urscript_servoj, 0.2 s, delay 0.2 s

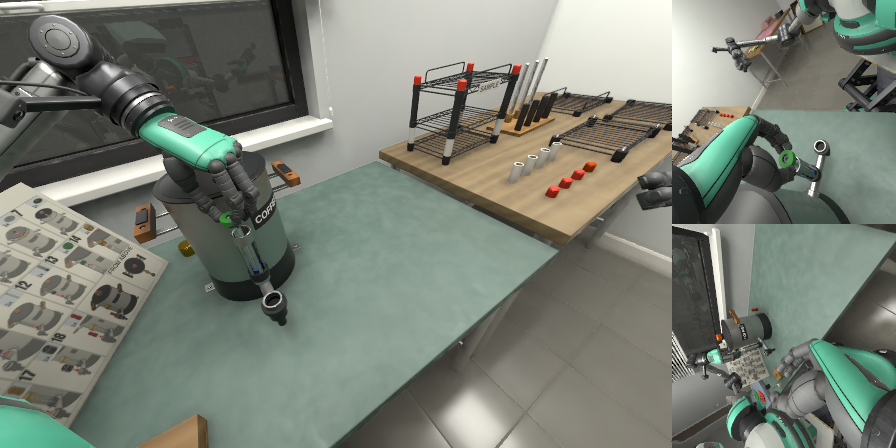R joints 68 49 -21 83 -51 103 -99, 499 -203 1046, -54 83 15, 41 42 -81, 30, tips 15 24 124, 23 69 126, 6 69 125, -10 40 66, -21 39 60. L joints 61 80 -16 112 127 -95 -45, 407 284 989, -2 -5 -100, -10 99 -5, 22, tips 14 -28 124, 23 -64 125, 7 -66 125, -10 -43 56, -22 -41 51. Torso joints 136. Base. Head 20 24. Camera 208 31 1180, 71 31 -63, 33 -94 -9
servoj([1.1839, 0.8638, -0.3702, 1.4488, -0.8824, 1.7919, -1.7295]) # right
rq_move(175) # right
set_thumb([0.015, 0.024, 0.124]) # right
set_index([0.023, 0.069, 0.126]) # right
set_middle([0.006, 0.069, 0.125]) # right
set_ring([-0.010, 0.040, 0.066]) # right
set_little([-0.021, 0.039, 0.060]) # right
servoj([1.0570, 1.3908, -0.2863, 1.9497, 2.2124, -1.6524, -0.7892]) # left
rq_move(196) # left
set_thumb([0.014, -0.028, 0.124]) # left
set_index([0.023, -0.064, 0.125]) # left
set_middle([0.007, -0.066, 0.125]) # left
set_ring([-0.010, -0.043, 0.056]) # left
set_little([-0.022, -0.041, 0.051]) # left
set_torso([0.136])
set_base([0.000, 0.000, 0.0000])
set_head([0.3480, 0.4256])

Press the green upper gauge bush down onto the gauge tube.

set_thumb([0.015, 0.023, 0.124]) # right
servoj([1.0297, 1.4056, -0.2814, 1.9515, 2.2131, -1.6259, -0.8171]) # left
rq_move(238) # left
set_thumb([0.016, -0.049, 0.117]) # left
set_index([0.022, -0.056, 0.122]) # left
set_middle([0.006, -0.056, 0.121]) # left
set_ring([-0.011, -0.042, 0.056]) # left
set_little([-0.021, -0.041, 0.051]) # left
set_base([0.000, 0.000, 0.0002])
set_head([0.3470, 0.4261])
